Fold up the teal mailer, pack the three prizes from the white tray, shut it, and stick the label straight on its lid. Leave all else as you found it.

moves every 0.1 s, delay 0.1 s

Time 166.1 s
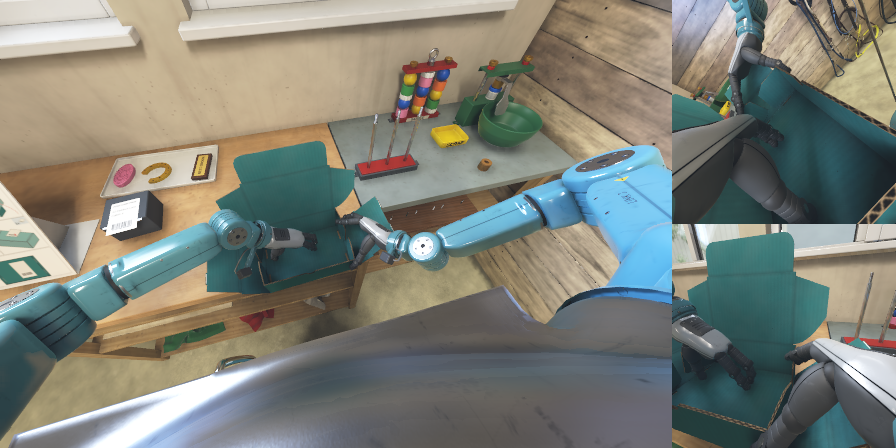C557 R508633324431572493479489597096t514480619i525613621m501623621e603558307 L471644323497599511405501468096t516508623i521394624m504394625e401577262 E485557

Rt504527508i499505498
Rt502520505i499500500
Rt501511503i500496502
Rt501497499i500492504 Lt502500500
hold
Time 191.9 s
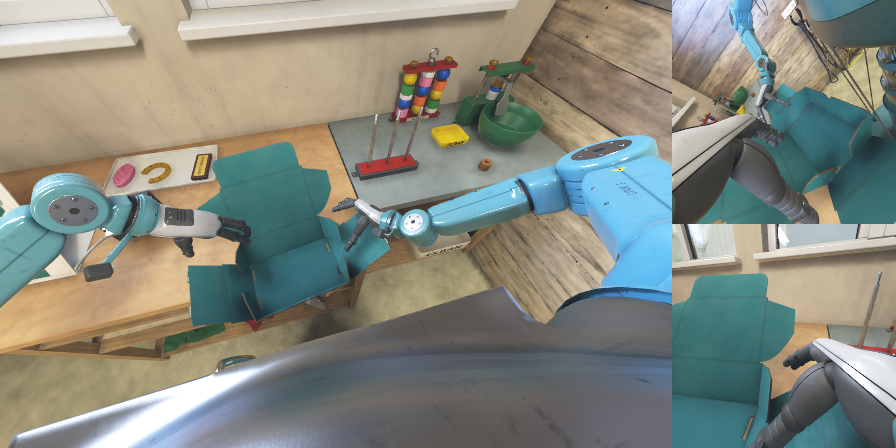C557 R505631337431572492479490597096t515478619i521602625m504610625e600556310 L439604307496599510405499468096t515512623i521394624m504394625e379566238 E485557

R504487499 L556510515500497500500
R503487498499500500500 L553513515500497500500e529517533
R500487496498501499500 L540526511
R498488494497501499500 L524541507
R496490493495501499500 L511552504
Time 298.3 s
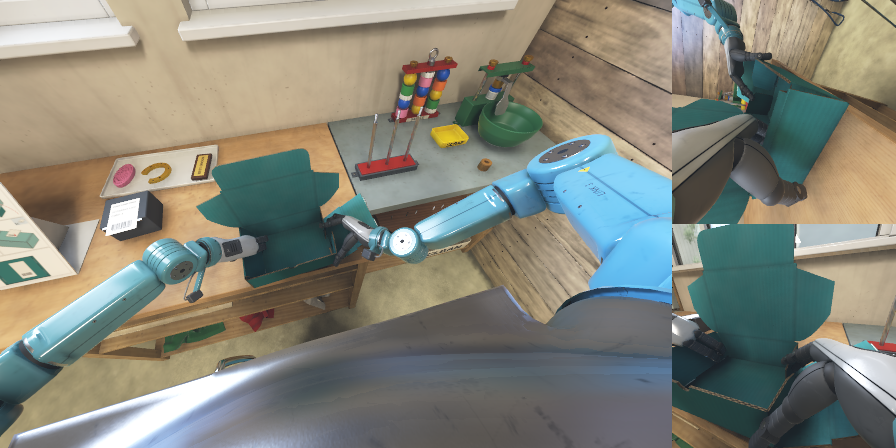C557 R497635325432572488472489595096t515486622i527604625m501608624e592558314 L439639323481585548406498466048t515486625i522421626m504425625e388581235 E485557

Ri493508495m505501500 Li500502500
Rt500499500i492507495 Lt500498500
Rt500500501i491506495m506498501 Li500504500
Ri490506495
Ri490506495m507494501 Li499504500
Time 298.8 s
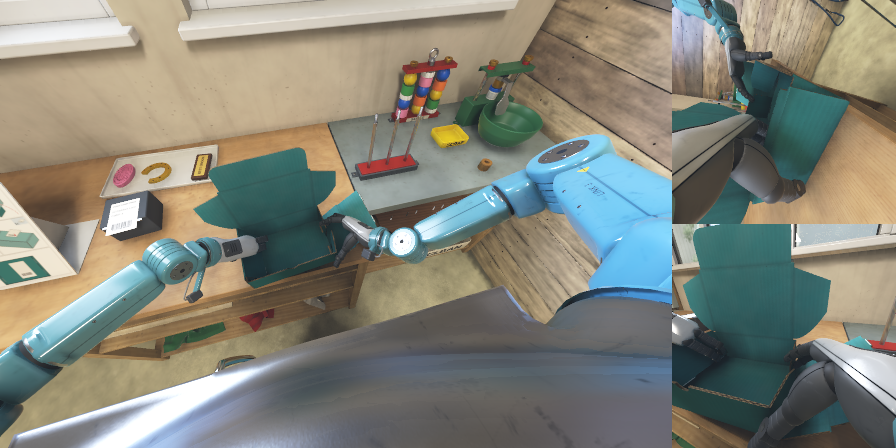C557 R497635325432572488472489595096t515484622i525609621m501615623e592559314 L440639323481585548406498466043t515482625i522422626m504425625e389581235 E485557

Rt500501500i489505497m507492502
Ri488504497m508490502 Li499503499
R500501500i488502499m508489503 Lt500499500i500503499m500501500
R499500502498501500500i487502499m509487503 L499500500500500499500t500495500i500502500m500505500
R498498504497502500500m509486503 L499500500501500498500i501500500
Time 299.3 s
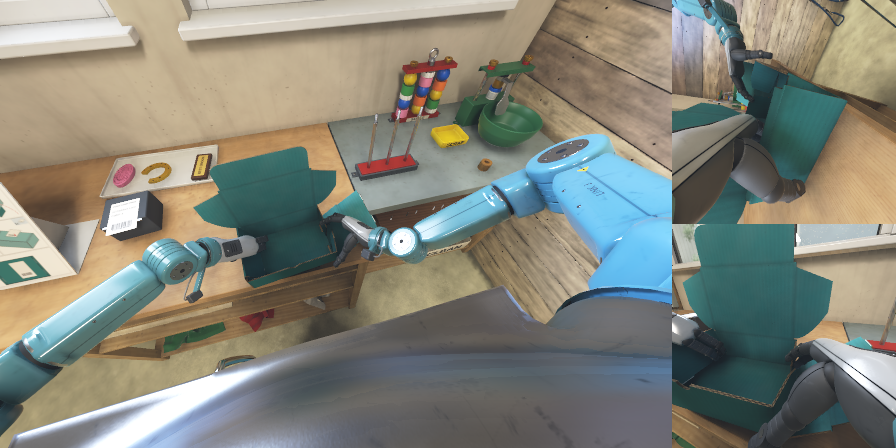C557 R497635325432572488472489595096t515485622i524610621m501615622e592558314 L440639323481585548406498466041t515481625i521425625m504425625e389581235 E485557

R498497505497503500500i487503498m509486503 L500501500501500497500t500494499i500504500m500501500
R498497506497504500500i487504498m510486503 L500501500501500497500t501486497i500510498m500502499
R498498507497504501500i487505497m510486503 L500501500501500497500t502479494i499515497m500504498
R498499506497504501500i487506497 L500501500502500497500t501487497i500510498m500503499
R498501503i487506496m511486502 L501500500502500496500t501495499i500507499m500503500
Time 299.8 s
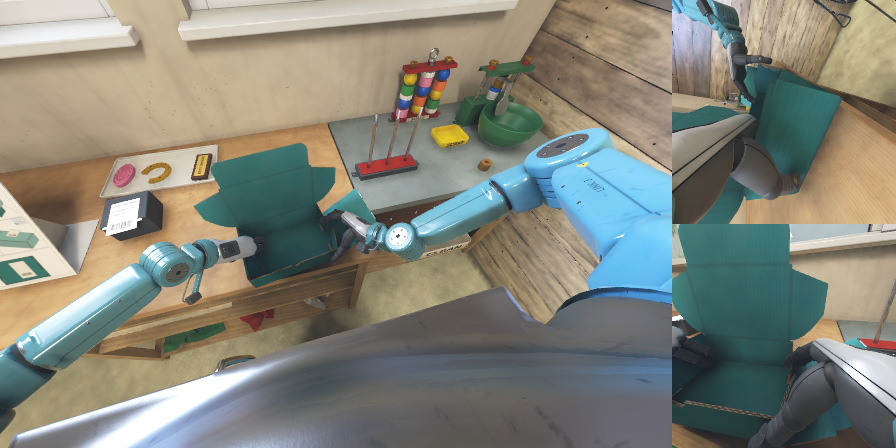C557 R497633328432572490478492597096t515485622i522606624m501611624e591557315 L439639323485585550406504466024t515470623i521430625m504431624e388581234 E485557

R498503501i487507496 L501500500501500496500t501500501i500504500m500500501
Rm512486502 Lt500501501i500503500
Ri487508495m512486502 Lt500501500i500502499m500499500
Rm512485502 Lt500499500i500503500m500501501
R499503499i486509494m513485502 Lm500501500
Ri486510494 Lt500499500i500503500
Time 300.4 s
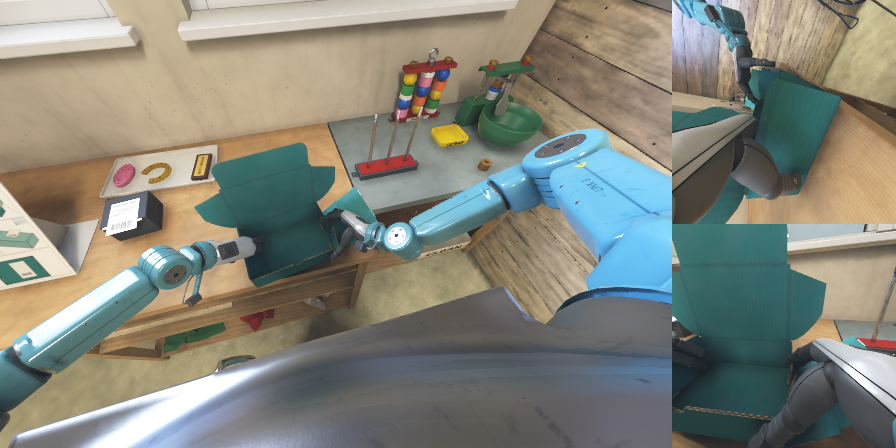C557 R496633329431572491480492598096t515485622i522605624m502610624e590557315 L440639323489585551406508466026t515472624i521430625m504432625e387580233 E485557

R499502500499498501500t500496498i485514491m514489500 Lt501495499i500506499m500502499
R501500500500496501500t500492495i485520486m515494497 L499501500498498500500t502484495i499513496m500505498
R502497500502494502500t498492496i484523483m516495497 L499501500496497500500t503472490i499520494m500509497
R501495502503493502500t500495497i484520483m516494498 L500501500496497500500t504468487i499522492m500510497
R499495504503493502500i484518482m517491500 L501500501496496500500t504473488i499519493
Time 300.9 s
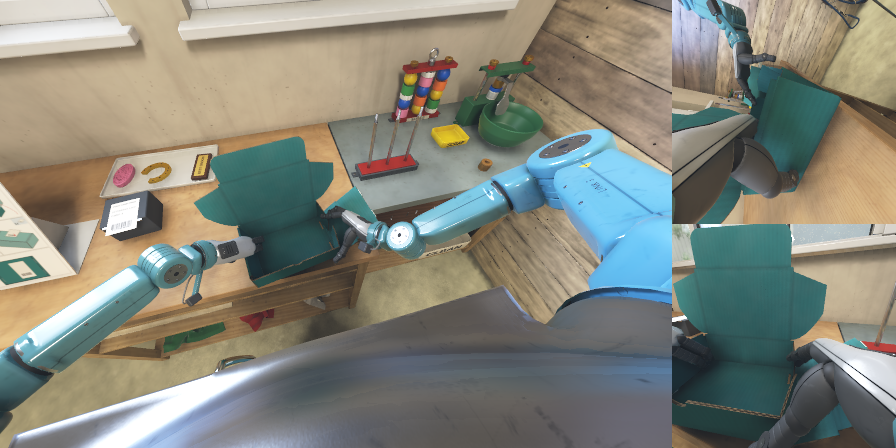C557 R497633329432572490475490596096t514478618i522616620m502618618e592557314 L439640323487587548407507463013t515465622i521436624m504437623e387581233 E485557

R496497506501494502500i484515483 L501501500495496500500t504477490m501508497
R496500505499496501500i484511485m517485503 L500501501496497500500t504482493i499516495m501506499
R497503503497497500500m518483505 L501500501t503486495i500513496m500505499
R499504500496498499500m518481505 Lt503489496i500510497m500502500
Ri484508490m518479506 L502499500500500500500t502492498i500506498m500501500
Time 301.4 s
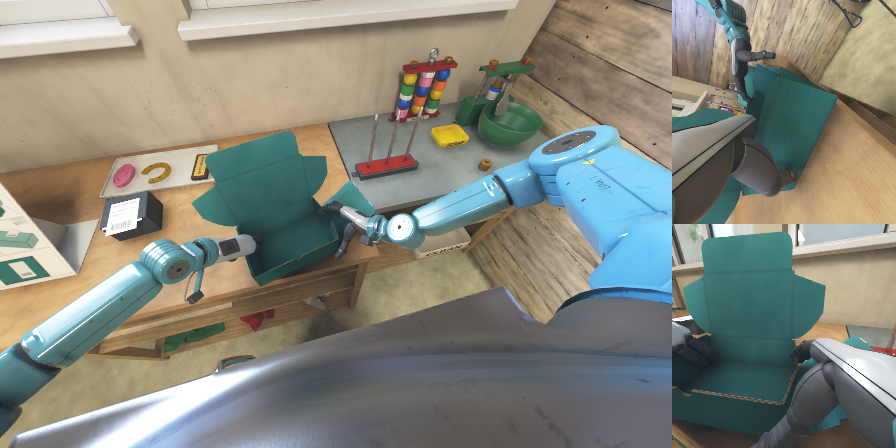C557 R496633331433573485468491594096t515477617i521619614m502624615e592556315 L439640322485589542409504458010t515464622i521438624m504439624e389582234 E485557

Ri484507492m518477506 Lt502496499i500503499m500499500
R498500498499499501500i484507494m517476507 Lt502499500i500501500m500498501
Ri484507495m517475506 L501500501t501500500i500499500
Ri484507495m517474506 Lm500498501
Ri484509495m517474506 Lt500496499m500499500
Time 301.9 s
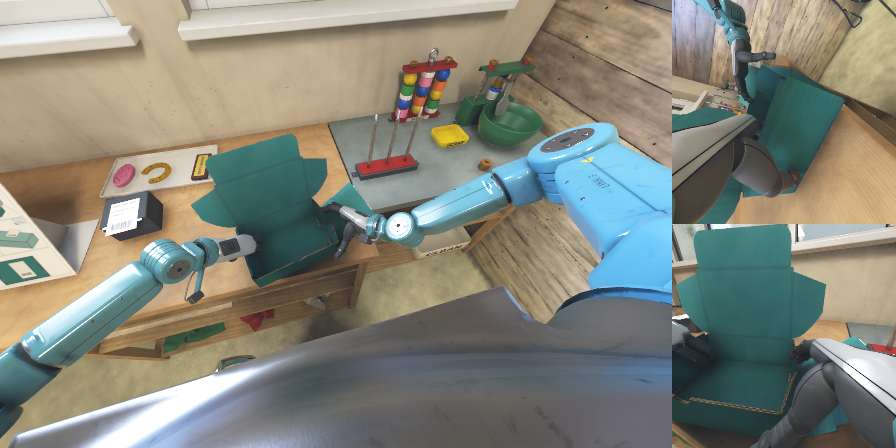C557 R496633331433573484469492595096t515477617i521615615m502622617e591555315 L439640323484590542409504458018t516470624i521436625m504437625e389582234 E485557

Ri484511494m517474505 Lt501493498i500503499
Ri484512493m517474505 Lt501489497i500505499m500502499
Ri484513492m517473505 Lt501488496i500506498
Rm517473504 Lt501486496i500507498m500503499
Ri484514490m517473504
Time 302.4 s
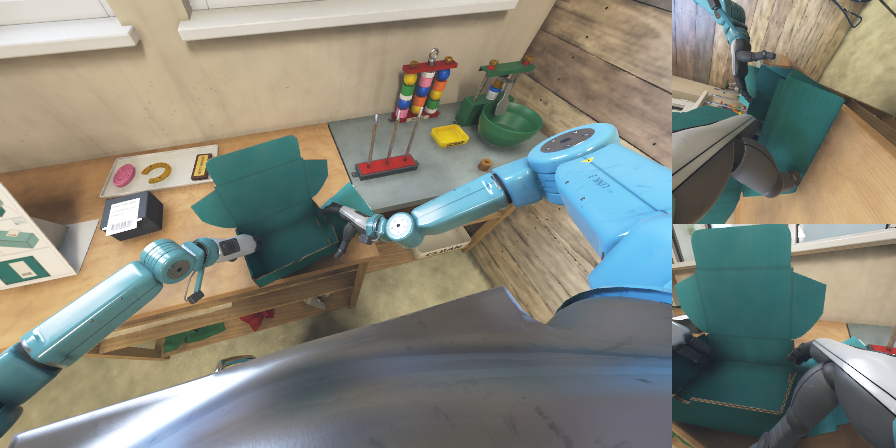C557 R496633331433573484469492595096t515477617i521614619m503620618e591555315 L439640323484590542409504458016t516468623i521437624m504437624e389582234 E485557

R500502499i484515489m517472504 Lt501487496i499507498
Ri483515488 Lt501488497m500502500
Ri483516488 Lt501489497
Ri483516487m517471503 Lt501491498i500505499
R500501499499498501500i483517486m516471503 Lt502485495i500509498m500503499
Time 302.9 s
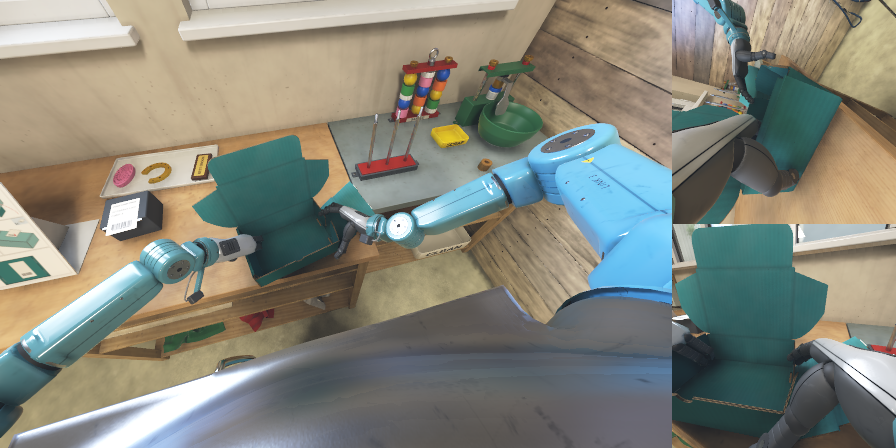C557 R496633331433573484469491595096t515477617i521614619m503620618e591555315 L439640323484589542409504458012t515466623i521438624m504439624e389582234 E485557

R500499501500496502500i483517486m516470503 L501500500t504473488i500516494m500507496
R500497503502494502500i483518486m516470503 L500501500t504469485i499519492m500508495
R497497505502493502500i483519485m516470503 L500501500t504470486i499519492m500509496
R494499505500493501500i483520485 L499501500t504474488
R494501503497495500500i483521484 L499501499m501508497
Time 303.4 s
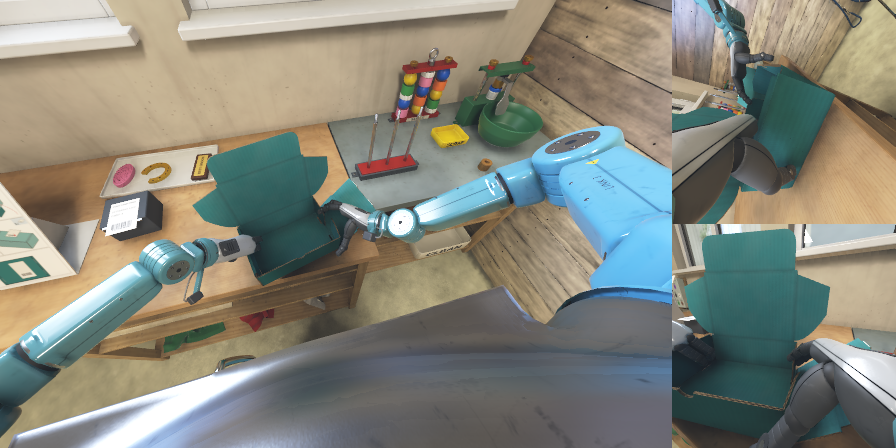C557 R496633333434573482463488592096t515477617i521613619m502618618e592556315 L438640322484590542409504458003t515460621i521442624m504442623e388582234 E485557

R496503500496497499500
R498504498496498499500i483522483m517470504 L501501500m501508496
R499505498m516469504
Ri482522482
Ri482523482
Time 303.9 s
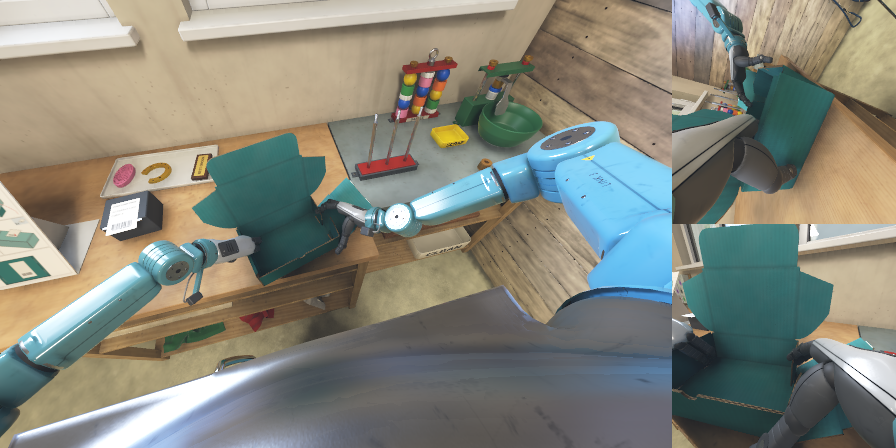C557 R495633334435573479460491591096t515477617i522614619m503619617e590555316 L438641322484589542409504458003t516460622i522441624m505442623e388582234 E485557

Ri481523481m515468504
Rm515467505
R499503499496499500500i480522480 Lt503477488
Ri480522479m515466505 L502500500502497502500t502482492i499514494m500506497
Ri480522478 L503500500505493504500t502486495i499511496m500505498
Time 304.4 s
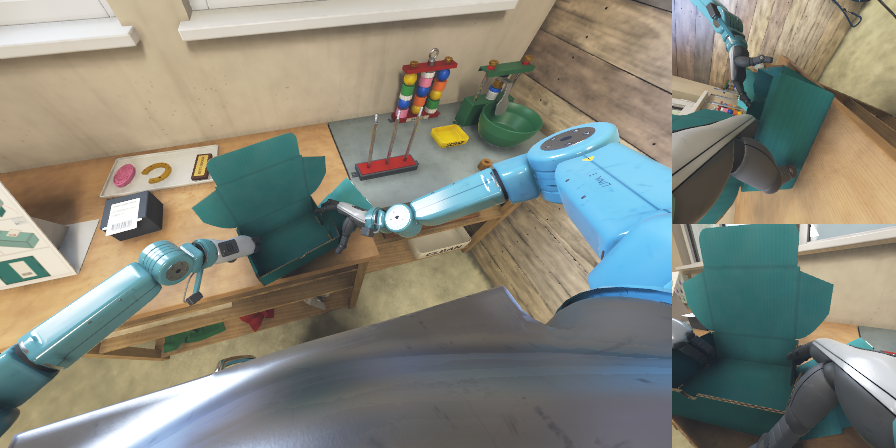C557 R495633334435573479460491591096t515477617i523615620m503620617e590555316 L438641322484589542409504458003t516460622i522441624m505442623e388582234 E485557

Ri479521478m514465505 L503501500507490506500t502489496i499510496m500504498
Ri479519480 L503500501508490506500t502490496i499508497
Ri479518481 L502500501510493507500t502490497i499506498m500503499
Ri479516482 L502500500512497508500t502490497
Ri479514482 L501501499510499506500t502490497i499504499
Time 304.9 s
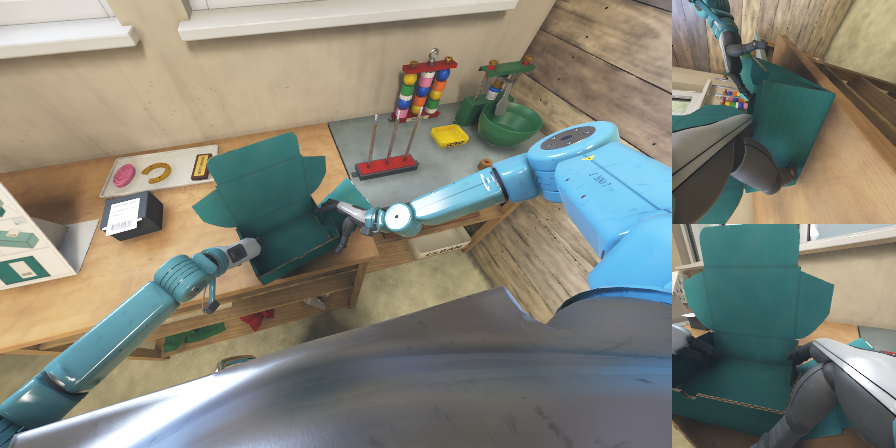C557 R495633334436573479460491591096t515477617i522615620m503619617e590555316 L439640322468580551416501446005t515463623i521442624m505441624e395590227 E485557

Ri479512483 L501503500t502488496i499506498m500505498
Ri479511483m515466505 L500504501
L500504501
Ri478515485 Li500505499
Ri477517487 L501501501
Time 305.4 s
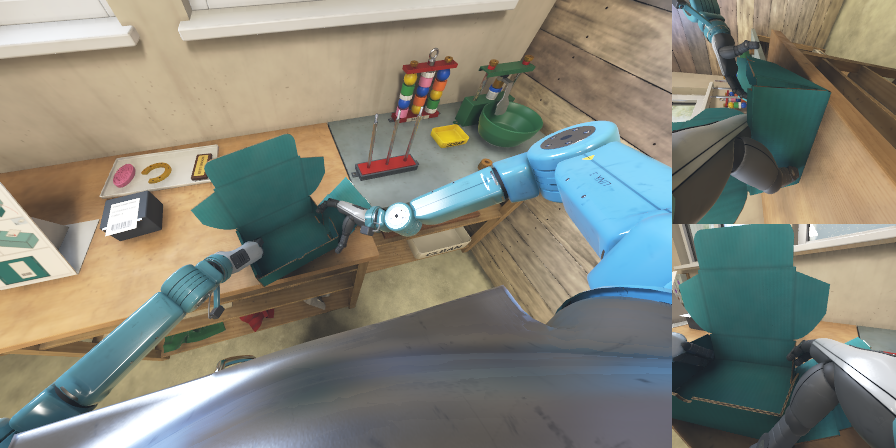C557 R495633335436574479461491591096t515477617i523610616m503617618e590555316 L439641322465576555416501446005t516463623i521443624m505442624e398592223 E485557

Ri476518487m515469505 Li500504499
Rm515469506
Ri475518487m515469506
Ri475519487
L501502501
Ri475519485 L501503501
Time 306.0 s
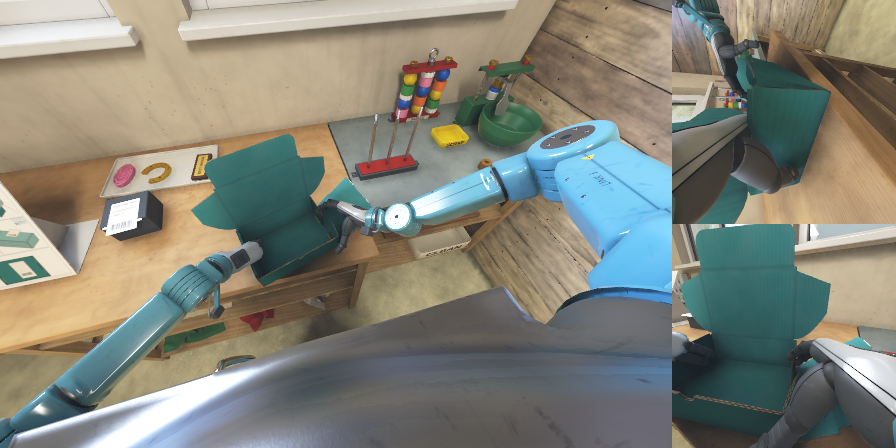C557 R495633334436574479460492591096t515477617i523613618m503618618e590555316 L439642322465576555416501446005t516463623i521443624m505442624e398592223 E485557

R499504498 L501505501
Ri474519483 L501507501
L501509500t501488497
Ri474519482 L500510500t501489497
Ri474520482 L500511500t501488496i500502499
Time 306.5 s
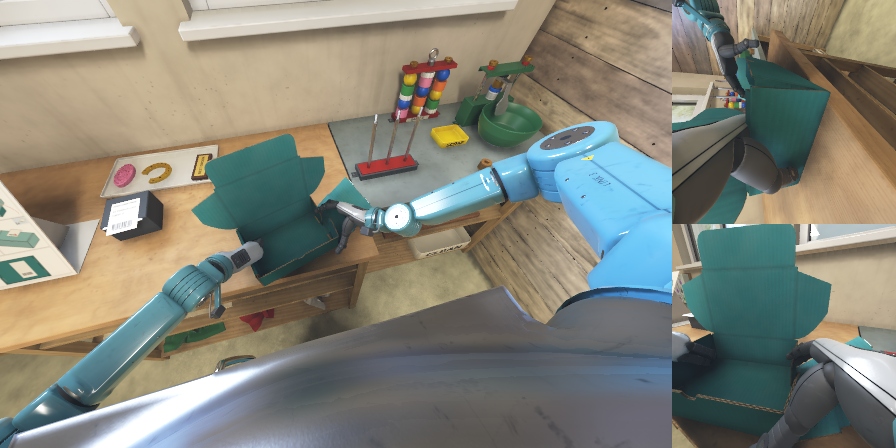C557 R495633334436574479460491591096t515477617i523614619m503619619e590555316 L439642323466576556416502445005t515464624i521444624m505443623e398593224 E485557

Ri474520481 Lt502486495i500505498m500501500
L500511500
Ri474520480m515467505
Ri474522477
Rt500501500i482512489m512475505
R499503500496497501500t500507504i494493503m504485506
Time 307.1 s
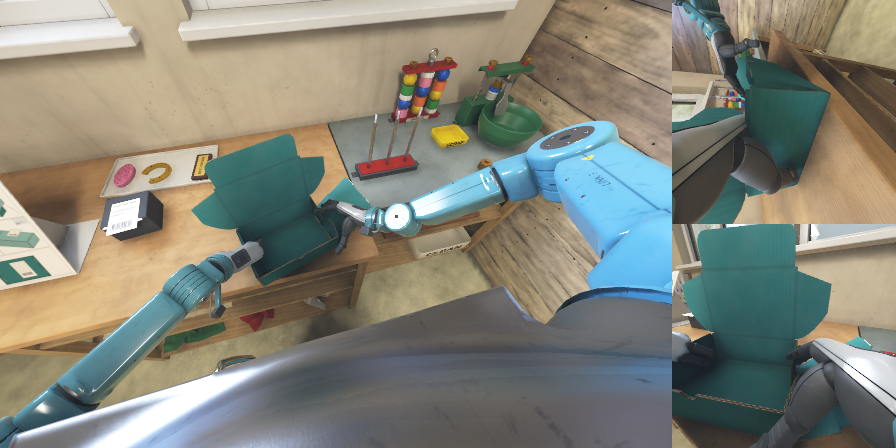C557 R495633335436574479460491591096t515477617i524615620m503619618e590555317 L439642323466576555416502445005t514464624i521445623m505443623e398593224 E485557

R501502502496495501500t500512506i496489504m502485507
R502503502496495500500i497489504m501487506
R502504501t500508503m501488504
R501504501t500501501m502494503 L499510500
R501504502498499500500t500497498m502495502
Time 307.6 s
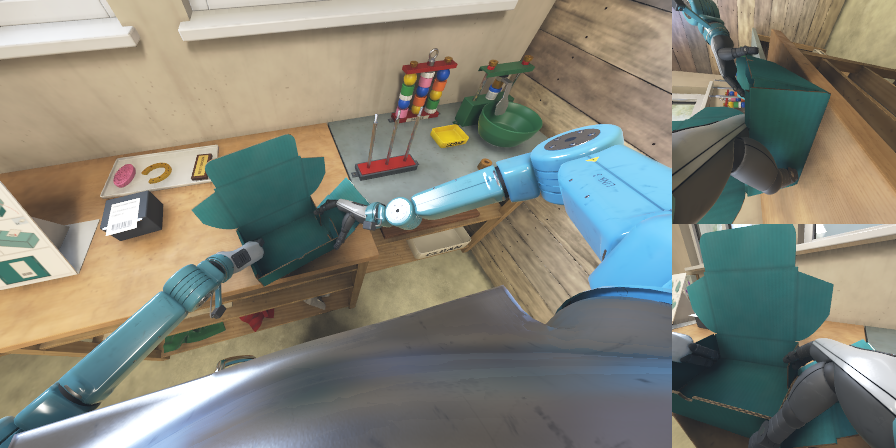C557 R495633336437573474455493589096t515488623i525607624m502610623e591555316 L439642323466576555416502445005t514464624i521445623m505443623e398593224 E485557

R501504503m502495501
R500504504t500498499i496497501m502494501
R499505503498498499500t500498499i496502499m502496501
R499505503t500498499
R500505503m502495501
